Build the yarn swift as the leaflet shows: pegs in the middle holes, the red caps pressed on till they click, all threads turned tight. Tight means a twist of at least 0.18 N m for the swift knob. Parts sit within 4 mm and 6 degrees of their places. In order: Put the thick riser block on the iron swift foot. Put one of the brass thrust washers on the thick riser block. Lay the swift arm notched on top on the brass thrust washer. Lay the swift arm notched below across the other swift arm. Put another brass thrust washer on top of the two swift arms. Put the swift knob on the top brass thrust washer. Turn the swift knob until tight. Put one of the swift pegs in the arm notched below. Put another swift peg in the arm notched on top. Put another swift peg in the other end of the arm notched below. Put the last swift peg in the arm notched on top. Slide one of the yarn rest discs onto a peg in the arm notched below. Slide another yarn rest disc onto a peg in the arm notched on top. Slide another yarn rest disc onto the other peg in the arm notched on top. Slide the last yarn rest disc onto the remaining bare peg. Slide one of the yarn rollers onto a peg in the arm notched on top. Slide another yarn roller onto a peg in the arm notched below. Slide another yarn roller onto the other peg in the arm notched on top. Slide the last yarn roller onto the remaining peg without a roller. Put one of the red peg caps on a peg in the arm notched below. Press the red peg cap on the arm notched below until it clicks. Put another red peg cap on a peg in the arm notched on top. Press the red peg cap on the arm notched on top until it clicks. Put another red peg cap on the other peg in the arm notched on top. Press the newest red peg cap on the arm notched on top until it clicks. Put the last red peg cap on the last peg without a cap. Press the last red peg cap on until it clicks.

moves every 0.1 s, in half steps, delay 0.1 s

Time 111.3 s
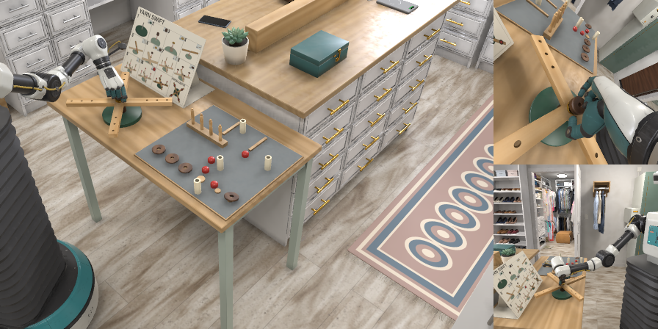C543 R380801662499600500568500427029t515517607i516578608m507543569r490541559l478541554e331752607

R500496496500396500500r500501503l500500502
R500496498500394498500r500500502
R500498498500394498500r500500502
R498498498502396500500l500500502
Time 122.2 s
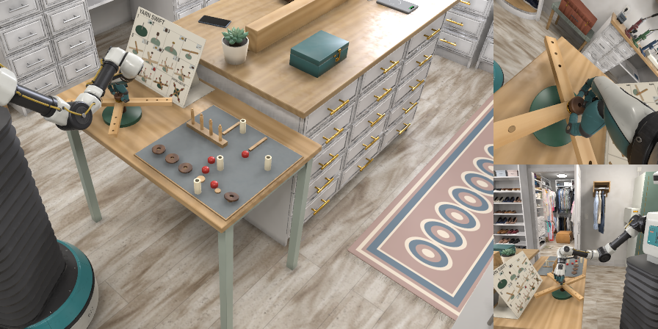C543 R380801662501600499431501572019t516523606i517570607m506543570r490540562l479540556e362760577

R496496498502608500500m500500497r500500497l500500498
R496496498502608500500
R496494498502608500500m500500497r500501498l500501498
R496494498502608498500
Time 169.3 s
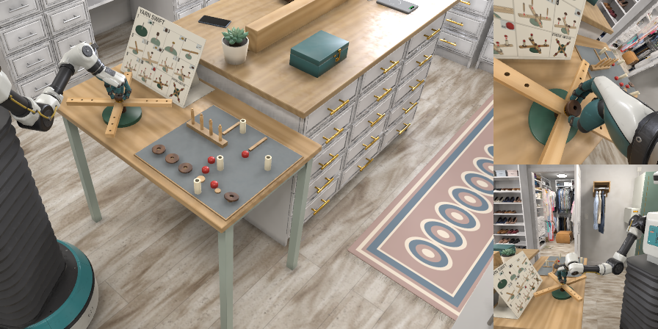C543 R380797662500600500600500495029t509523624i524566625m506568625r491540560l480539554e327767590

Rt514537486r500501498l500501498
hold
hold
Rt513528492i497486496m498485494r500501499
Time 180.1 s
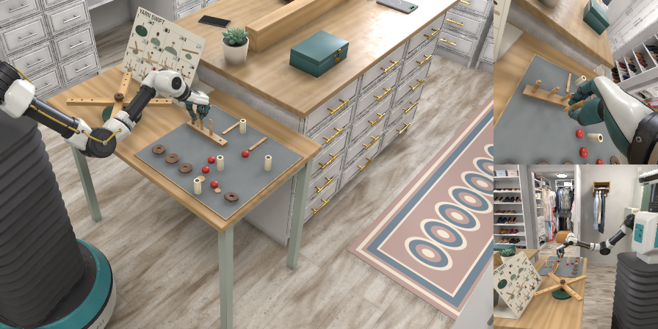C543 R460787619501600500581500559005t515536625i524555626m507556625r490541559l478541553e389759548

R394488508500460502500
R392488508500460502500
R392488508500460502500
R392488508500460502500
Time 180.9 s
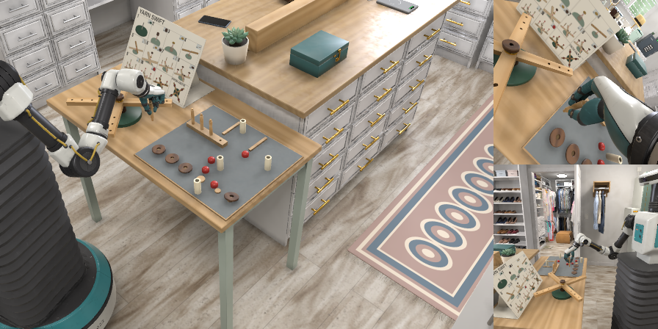C543 R417783622501600500537500593005t515536625i524555626m507556625r490542559l478541553e377769535

R394488510500462502500
R396488510500462502500
R404488509500464500500i500496499
R416490508500468500500
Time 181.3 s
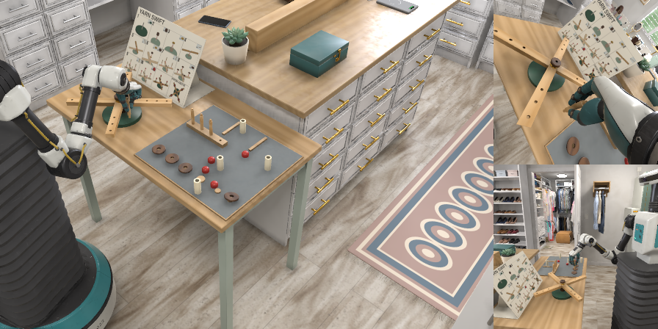C543 R396781623500600500511500599005t515536625i524555626m507556625r490542559l478541553e365774540

R430496507500474502500
R446506506500480502500
R466516503498488500500
R484522501
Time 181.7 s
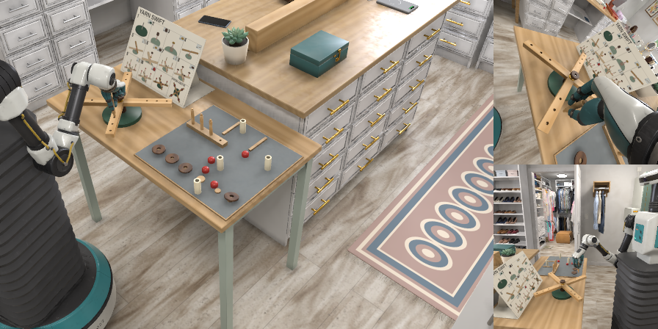C543 R383781624500600500494500600005t515536625i525555626m507556625r490542559l478541553e352778547

R494518500
R498508500500500502500
hold
hold
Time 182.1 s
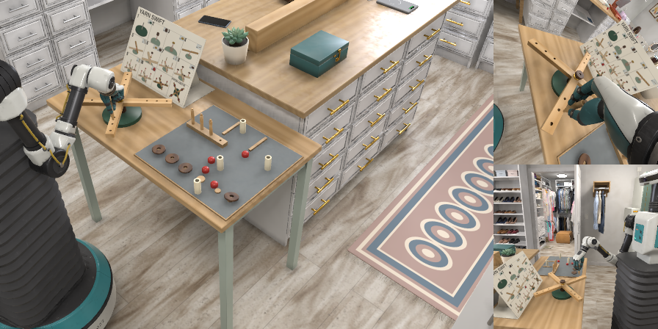C543 R382784624500600499493501600005t515536625i525555626m507556625r490542559l478541553e348778546

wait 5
R498498502
R498500504
hold
hold
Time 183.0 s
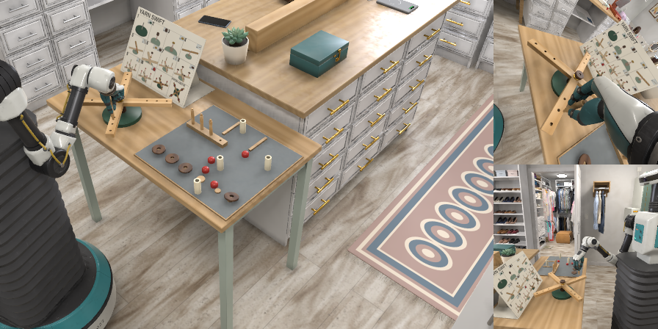C543 R382785624499600499493501600005t515536625i525555626m507556625r490542559l478541553e349778547

hold
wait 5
R490496501t502508498
R484496501
R486496501
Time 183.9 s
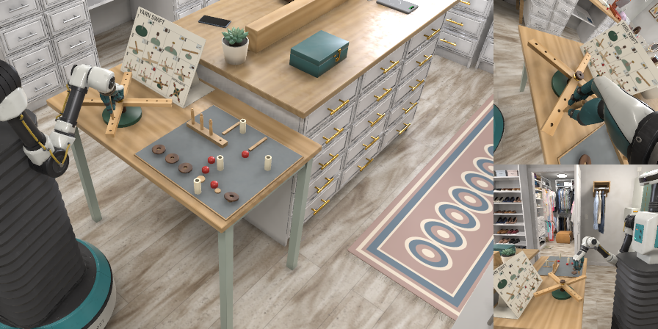C543 R381784624499600500493500600005t515536625i525555626m507556625r490542559l478541553e348778547

R492496501
hold
hold
hold
R496512500
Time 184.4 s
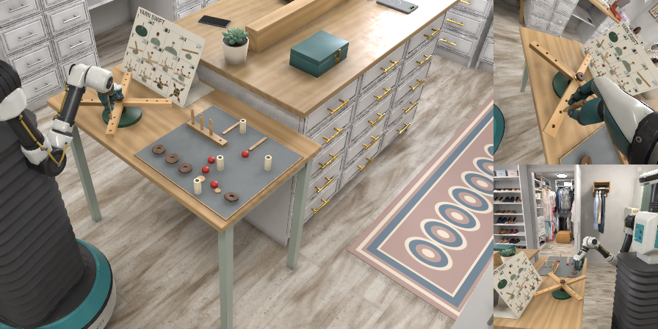C543 R380784624500600499493500600005t516536625i525555626m507556625r490542559l478541553e345779548

R496524498
R496524498
R498514500
R498508502
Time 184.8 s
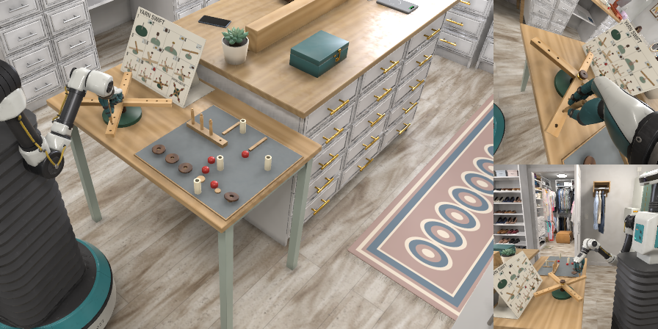C543 R380788624499600499493501600005t516536625i525555626m507556625r490542559l478541553e344779546

R498504502
R500502502
R500504502
R500506502
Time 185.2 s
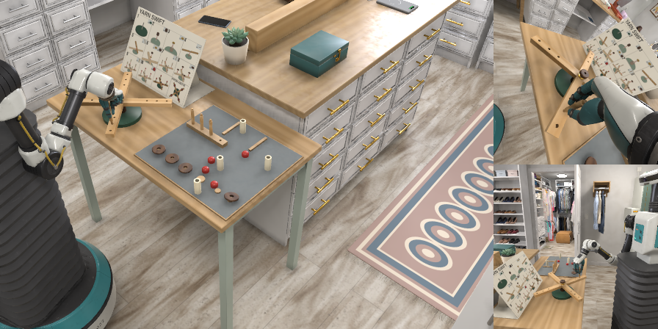C543 R380790624499600499493501600005t516536625i525555626m507556625r490542559l478541553e344779545

R498506500
R498504500
hold
hold
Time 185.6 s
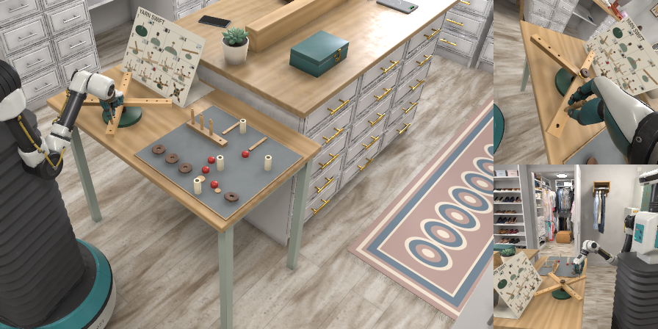C543 R380792624499600499493501600005t516536625i525555626m507556625r490542559l478541553e343779545

hold
R496506500
R496514500
hold
R498502500
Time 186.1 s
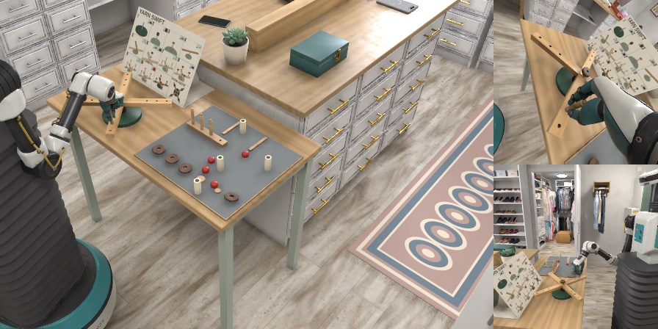C543 R380794624499600499493501600005t516536625i525555626m507556625r490542559l478541553e343779544

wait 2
Rt500504499i499498499m500498499
R498496502t500501500i500499500m500499500
R498494502t500498500i500502500m500502500
Rt500496500i500504500m500504500
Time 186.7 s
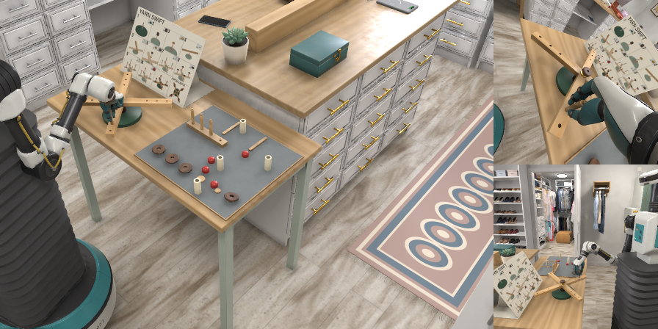C543 R380794624500600499493501600006t516535625i525556626m507557625r490542559l478541553e342779544

R498496500t500490499i501512499m500511499r500500502l500500502
R498496500t500490499i499512499m500511499r500500503
Rt500494500i499508500m500507500r500500504l501498503
Rt499499500l501498503
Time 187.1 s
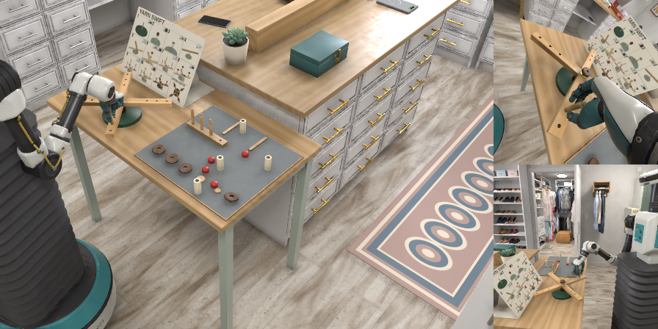C543 R380793625499600499493501600023t516527624i525565625m507566625r490541560l478541554e343779544

Rr500500502l500500503
R498484500t500498500i500502500m499502500r500500502l500500503
R498458500
R502428502t500498500r500500502
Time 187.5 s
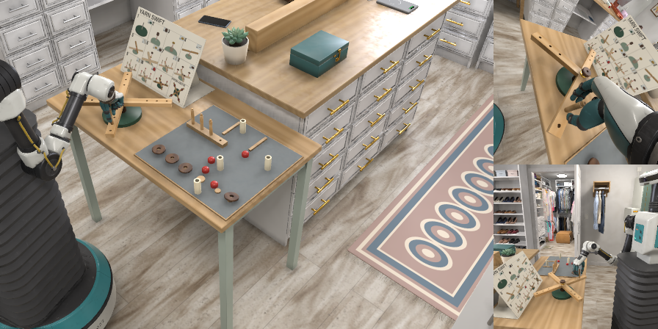C543 R380792624499600499493501600028t515525624i524568626m507569625r490541563l478540558e343779544

R506404502500502498500m500501500r500499501l500500501
R532414502500508500500r500499501
R570454501500518500500r500499501
R602490500500524500500
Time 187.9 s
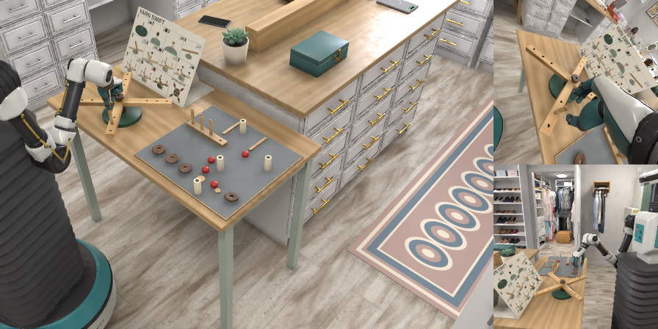C543 R383776625500600500495500600032t515524625i524570626m506570625r490541565l478539559e351777551

R612506500500528500500
R612508502500528500500
R610510502502528500500
R611510504502528498500
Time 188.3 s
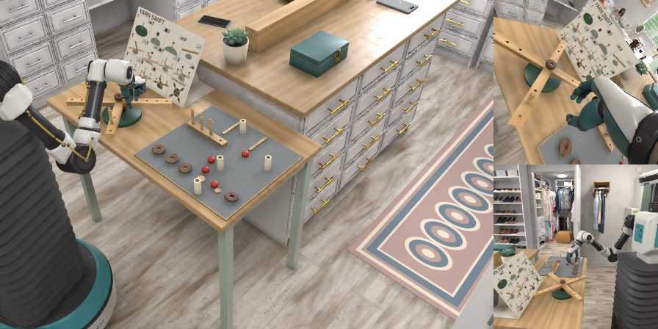C543 R405776625500600499513501599032t515524624i524570626m506571625r490540566l478539559e374770541

R612510502502528498500
R612512502502528498500
R612512502500528498500
R612512502500528498500
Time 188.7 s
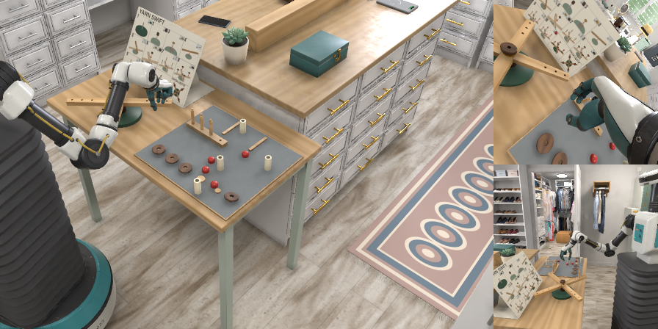C543 R429779625500600500533500595032t515524624i524570626m506571625r490540566l478539559e386763539

R612512502502528498500
R610512500502528498500
R610512500500528498500
R606512502500526498500
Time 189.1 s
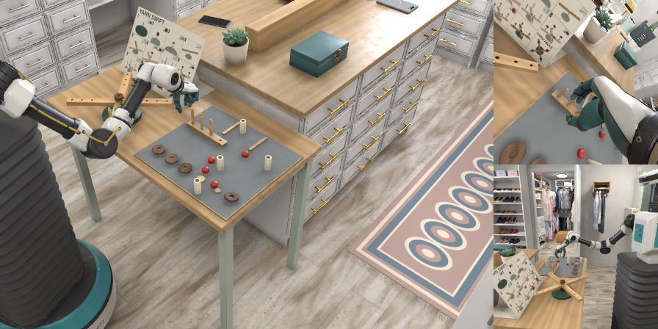C543 R453782626499600500551500586032t515524624i524570626m506571625r490540566l478539559e392757546

R598516503500524496500
R570522501500518496500
R534530499
R508526499
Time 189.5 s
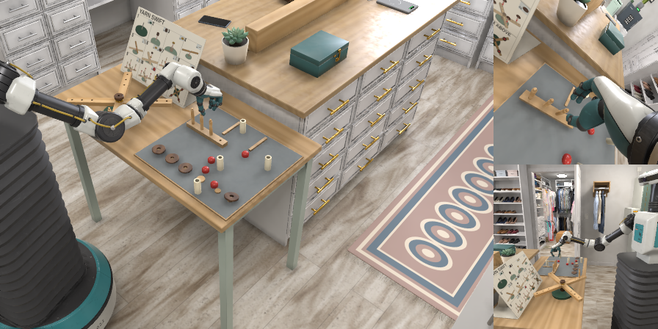C543 R473786626499600500565500576032t515524624i524570626m506571625r490540566l478539559e396750558

R496514500500500498500
hold
hold
hold
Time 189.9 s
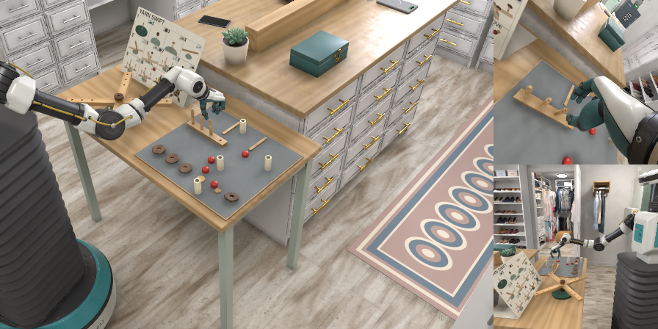C543 R474789626500600500565500576032t515524624i524570626m506571625r490540566l478539559e395750559

hold
hold
hold
R496494498
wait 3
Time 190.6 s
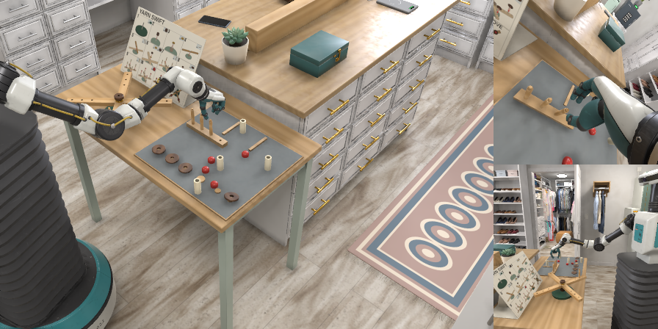C543 R474789626500600500565500576032t515524624i524570626m506571625r490540566l478539559e395750559

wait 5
R496518496t500505500i500494500m500495500
R494540496
R494558498t500505500i500494500m500495500
R496558500t500505500i500494500m500495500
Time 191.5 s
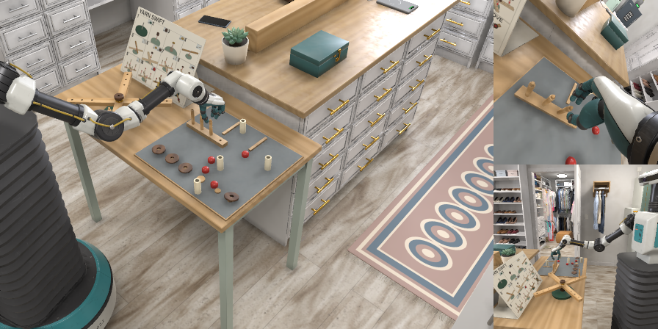C543 R474795626500600500565500576023t515528625i524565626m506566625r490540566l478539559e394751559

R496548500t500504500i500494500m500495500
R496534498t500504500i500494500m500495500
R498516498t500505500i500494500m500495500
R498506498t500505500i500494500m500495500
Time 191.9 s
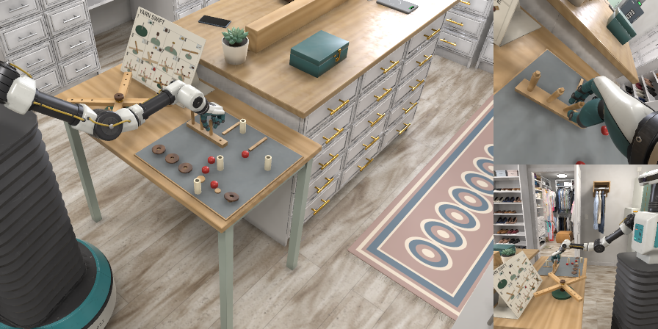C543 R474805626500600500565500576012t515532625i524558626m506561625r490540566l478539559e393752561

Rt500505500i500493500m500495500
R496498498t500500499i499496500m500495500
Rt500505498i499497498m500499499
Rt500508497i498497498m500498498r500500497l501500498
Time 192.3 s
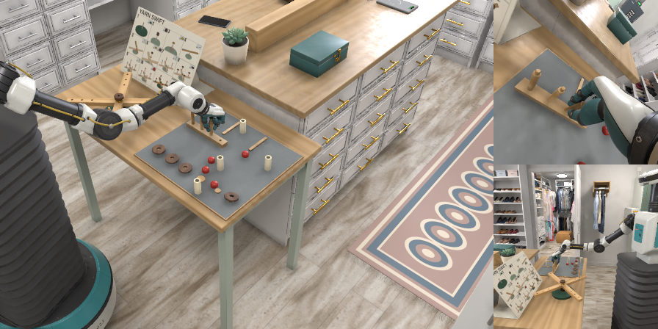C543 R474806626500600500565500576006t515534625i524553627m506556626r490540566l478539559e393752561

Ri499498498
Rt501509498i499497499m500497499r500500497l501500497
Ri499496499r500500497
R498488500t501507499r500500497l500500498
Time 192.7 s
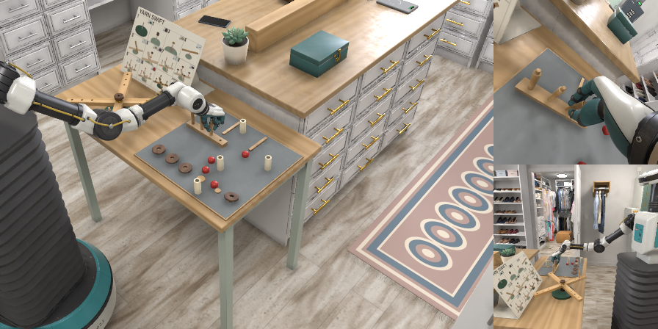C543 R474806626500600500565500576004t515536624i524554626m506557625r490540563l479539557e393752561

R498474500
R498460500i499495498m500495498r500501498l500500498
R496450498
R494436498
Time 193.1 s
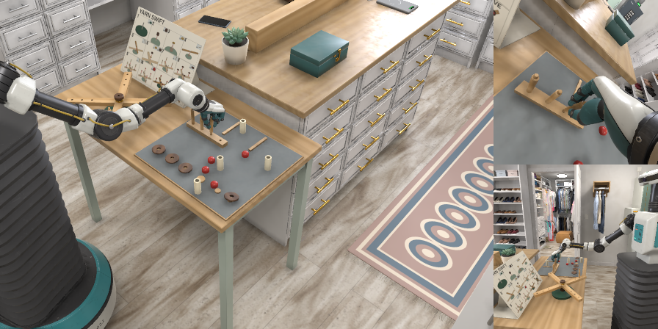C543 R474801626500600500565500576004t515536625i524553626m506557626r490541560l479540555e393752561

R488416503500498500500r499501498l500501499
R473408516500494500500
R452410530500488500500
R429432543500482502500
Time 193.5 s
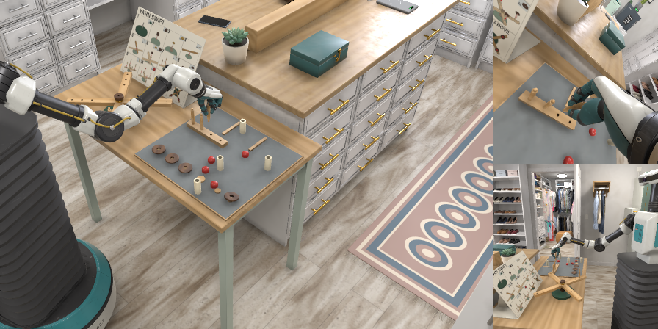C543 R470785628501600500563499577004t515536625i524553626m506557626r490542558l478541553e395751558

R412456555500478502500
R402478561500474500500
R402488563500474500500
R402490563498474500500
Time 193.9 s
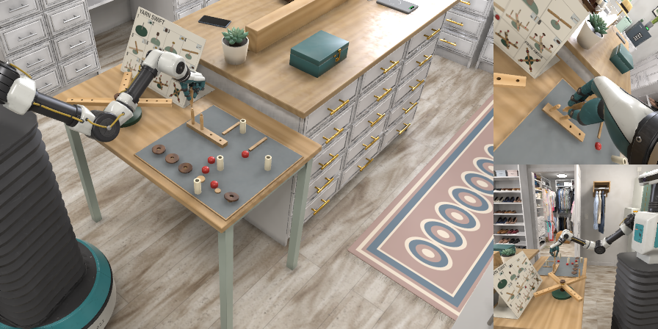C543 R453777639501600500550499587004t515536625i524553626m506557626r490542558l478541553e390754562

R402488563500474500500
R402486561500474500500
R404488559500474502500
R410492557500476502500
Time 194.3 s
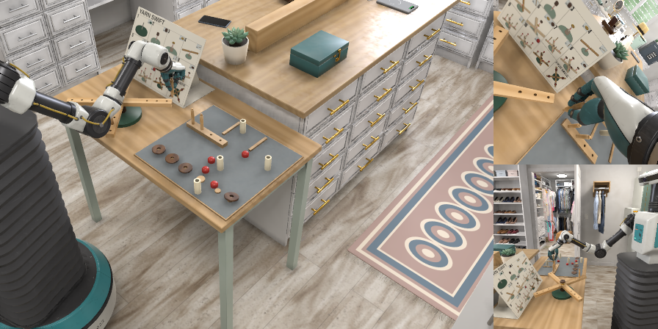C543 R433776652501600500533500594004t515536625i524553626m506557626r490542558l478541553e380758572

R422500550500480500500
R441514539500484500500i499497499l500500499
R463532521500490500500
R483540509
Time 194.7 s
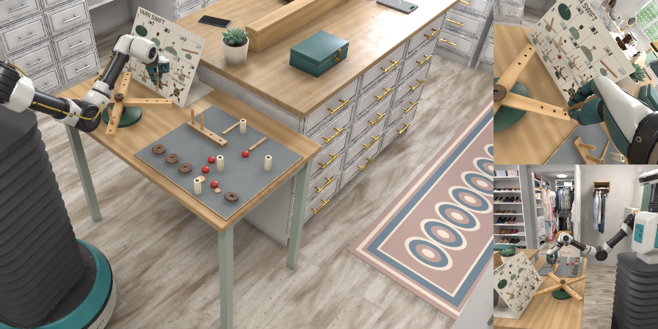C543 R419778662500600500520500598004t515536625i524553626m506557626r490542558l478541553e370759580

R492534503
R496520500
hold
hold
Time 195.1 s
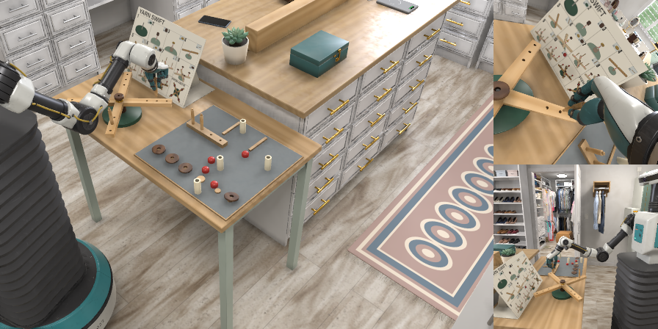C543 R418784662500600500519500598004t515536625i524553626m506557626r490542558l478541553e367760580

hold
hold
Rt502508498
hold
hold
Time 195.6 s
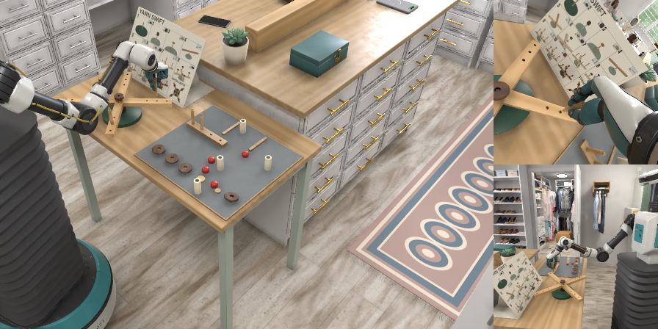C543 R417784662500600500519500598004t515536625i524553626m506557626r490542558l478541553e367761580

R496510496
R496520494
R496520494
R498512498
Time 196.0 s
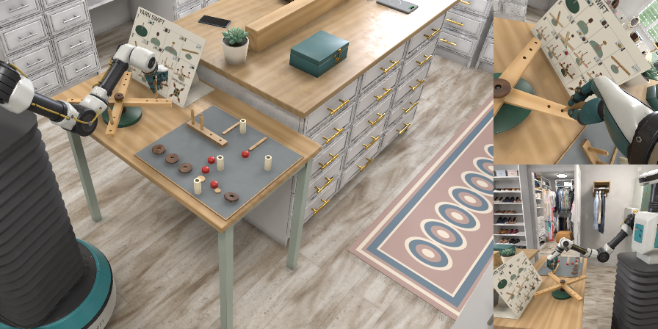C543 R417787662500600500519500598004t516536625i524554626m506557626r490542558l478541553e367761579

R498506500
R498504500
R498502500
R498502500
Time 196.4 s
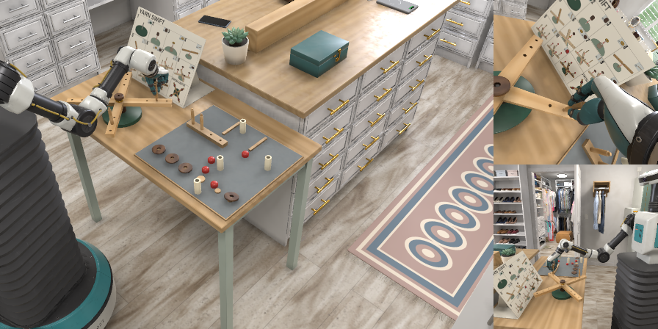C543 R417789662500600500519500598004t516536625i524554626m506557626r490542558l478541553e367762578

R498504500
R498506500
hold
hold
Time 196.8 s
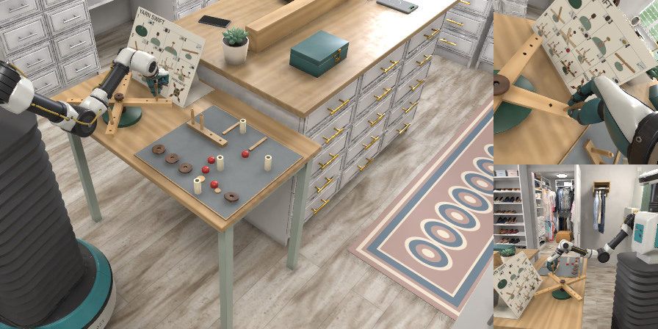C543 R418791662500600500519500598004t516536625i524554626m506557626r490542558l478541553e366762578

hold
R496506498
R496512498
R498510498t500508497i500497499
hold
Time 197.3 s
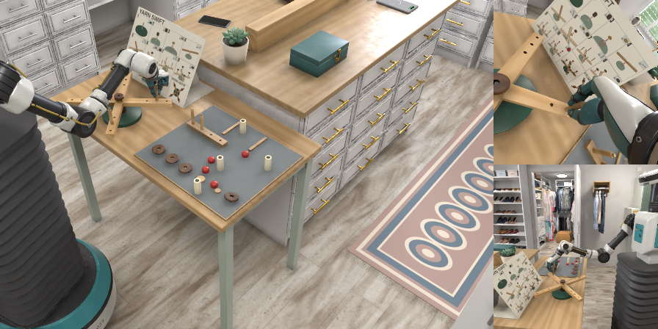C543 R417793662500600500519500598004t516536625i524554626m506557626r490542558l478541553e366762578

hold
hold
Rt500505498i499498499m500496498
R498494500t500502500i500499500m500499500
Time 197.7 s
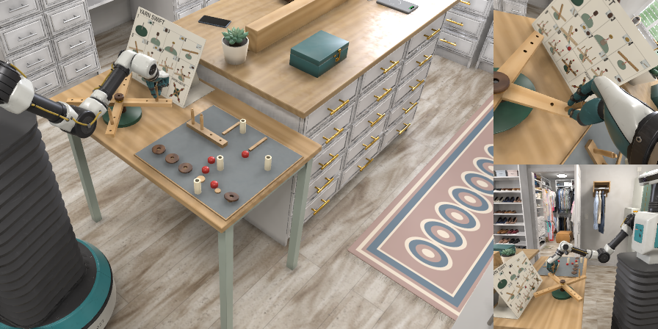C543 R418793662500600500519500598004t516536624i525554626m506557626r490542558l478541553e366763577

Rt500499500i500501500m500501500
R496492498t500497500i500503500m500503500
R496494498t500495500i501506500m500505500
Rt500489500i500515500m500512500r500500502l500500502
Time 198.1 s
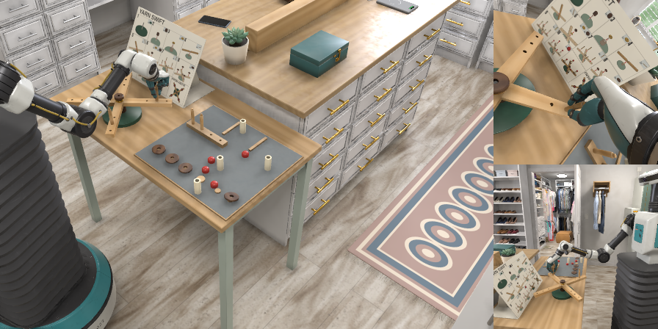C543 R418793662500600500519500598007t516534625i525555626m507559626r490542558l478541552e366762578

Rt500493500i499512500m500508500
Ri498507500r500499506l501499505
hold
Rm500499500r500499505l501499504
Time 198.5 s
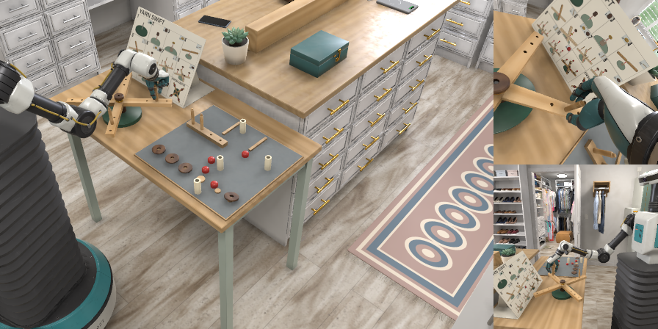C543 R417793662500600500519500598027t515526625i524568626m507568626r490541561l478540555e366762578

Rr500500502
R498494500t499497500i500503500m500502500r500500502
R498474500l500500501
R498448498
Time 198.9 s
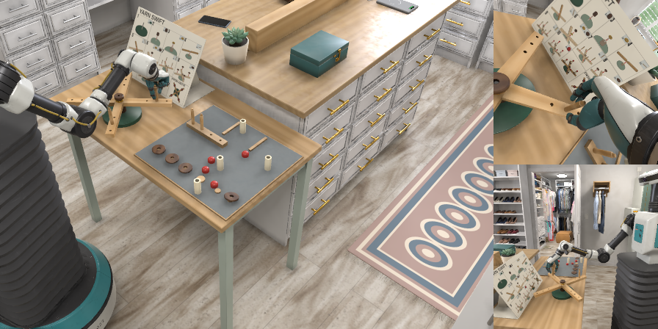C543 R417793662500600500519500598027t515525625i524568626m507568626r490540565l479539559e366762578

R502418496t500499500
R509404491
R536430477500504500500
R567472459498508500500
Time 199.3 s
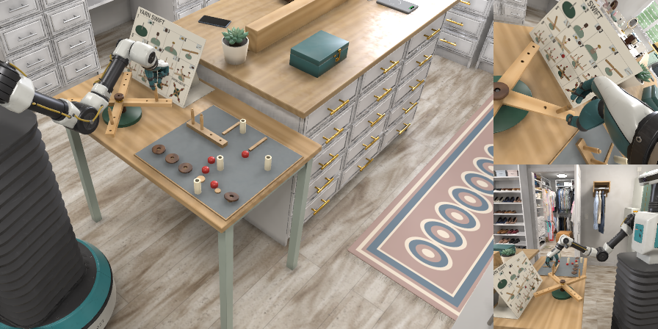C543 R419779661500600500519499598032t515523625i524571626m507570626r490540566l478539560e369759580

R588506445498510502500
R592516443500510500500
R590518443502510500500
R588518443500508500500
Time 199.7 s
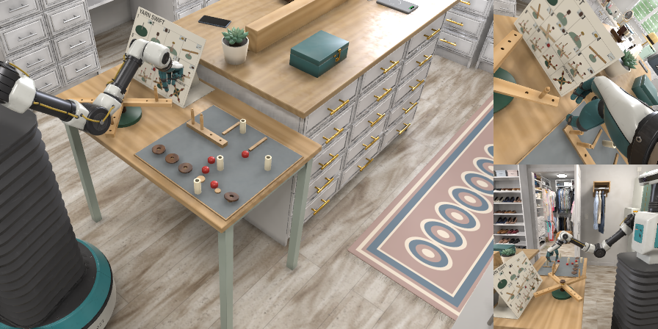C543 R435778652500600500526500597032t515523625i524571626m507570626r490540566l478539560e381756572

R588518443500508500500
R588520445500510498500
R580520450500510498500
R571522457500508498500
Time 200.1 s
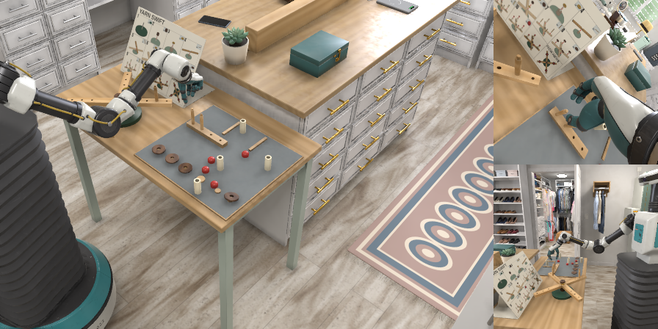C543 R454782640499600500532500595032t515523625i524571626m507570626r490540566l478539560e391751565

R544528473
R517530487
R498520496
hold
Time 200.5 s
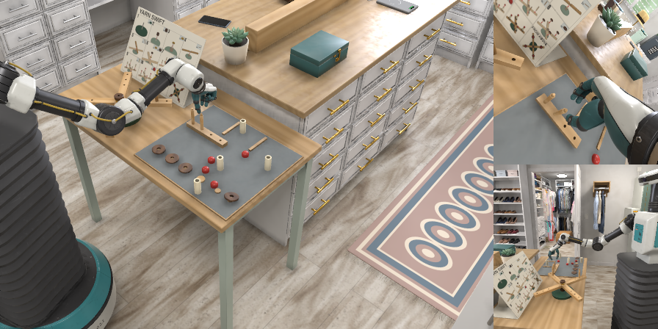C543 R465789634500600500535500594032t515523625i524571626m507570626r490540566l478539560e395748563

hold
hold
R498496500
hold
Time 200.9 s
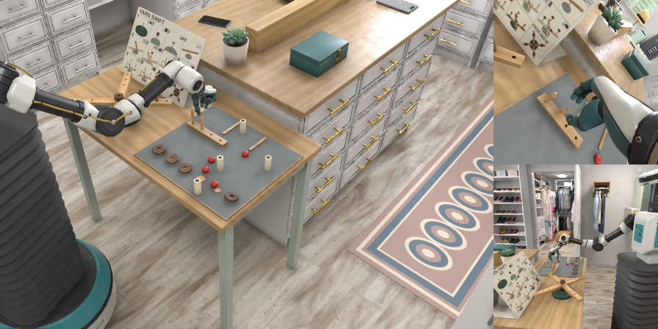C543 R465790634500600500535500594032t515523625i524571626m507570626r490540566l478539560e395749563

hold
hold
R496516498502502500500t500506500i500493500m500494500
R496538498
R494556498i500493500m500494500
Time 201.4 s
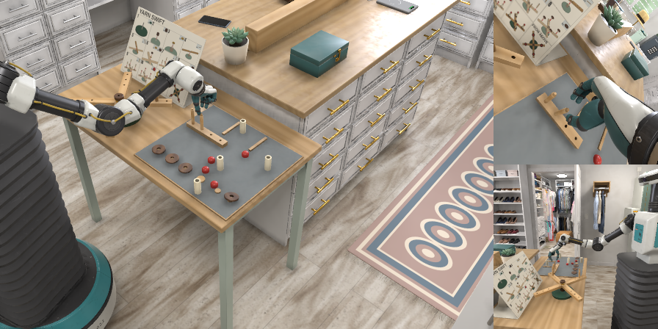C543 R465791634500600500535500594030t515524625i524569626m507569626r490540566l478539560e395749563

R496556498t500505500i500492500m500494500
R496548498500502500500t500504500i500493500m500494500
R498534500t500504500i500492499m500494499
R498516500t500505500i500492499m500494499
